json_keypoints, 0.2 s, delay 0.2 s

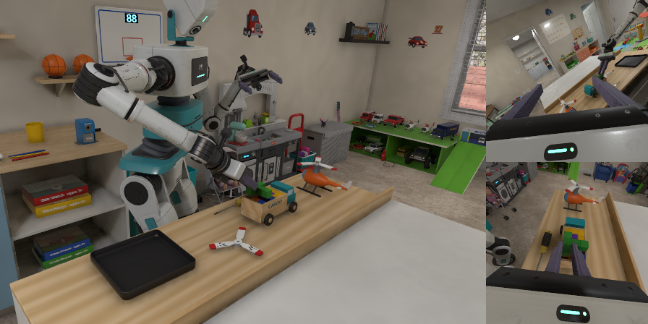R 408 -304 124, 43 67 -61, 84 -54 0, 22. L 378 172 373, 48 -87 -11, -84 -42 -33, 128. Base. Camera 547 -1340 574, -15 93 -34, 98 18 6
{"right": {"points": [356.5, -384.5, 196.5, 390.5, -293.1, 123.5, 425.7, -315.7, 123.7]}, "left": {"points": [320.9, 276.8, 386.1, 316.0, 141.1, 348.5, 441.0, 203.7, 397.1]}, "base": [0.0, 0.0, 0.000]}

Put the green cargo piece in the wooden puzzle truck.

{"right": {"points": [355.4, -384.1, 182.3, 399.2, -298.5, 109.7, 416.2, -309.5, 109.9]}}
